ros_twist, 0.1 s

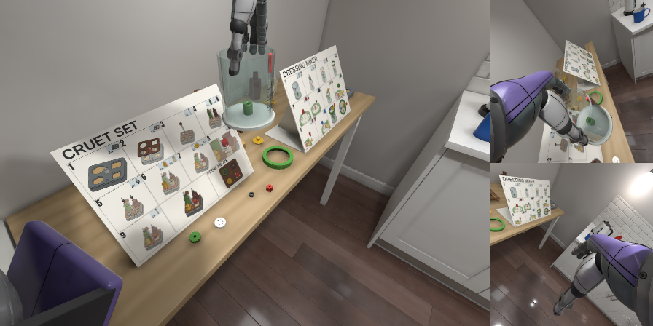R 415 -222 1326, 0 0 -100, 100 0 0, 96, tips 15 -12 123, 21 106 124, 4 106 125, -13 107 122. L 444 219 1311, 1 0 -100, -100 -9 -1, 92, tips 15 4 125, 20 -104 125, 4 -101 126, -12 -96 122. Base. Head 28 42. Camera 100 40 1422, 66 35 -67, 47 -88 0

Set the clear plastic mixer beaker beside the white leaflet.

right_twist: {linear: {x: 0.000, y: 0.000, z: 0.000}, angular: {x: 0.00, y: 0.00, z: 0.00}}
right_gripper: {position: 0.096}
right_thumb: {thumb_x: 0.000, thumb_y: 0.000, thumb_z: 0.000}
right_index: {index_x: 0.000, index_y: 0.000, index_z: 0.000}
right_middle: {middle_x: 0.000, middle_y: 0.000, middle_z: 0.000}
right_ring: {ring_x: 0.000, ring_y: 0.000, ring_z: 0.000}
left_twist: {linear: {x: 0.000, y: 0.000, z: 0.000}, angular: {x: 0.00, y: 0.00, z: 0.00}}
left_gripper: {position: 0.077}
left_thumb: {thumb_x: 0.000, thumb_y: 0.000, thumb_z: 0.000}
left_index: {index_x: 0.000, index_y: 0.000, index_z: 0.000}
left_middle: {middle_x: 0.000, middle_y: 0.000, middle_z: 0.000}
left_ring: {ring_x: 0.000, ring_y: 0.000, ring_z: 0.000}
cmd_vel: {linear: {x: -0.249, y: 0.067}, angular: {z: -0.07}}
head: {pan: 0.00, tilt: 0.00}
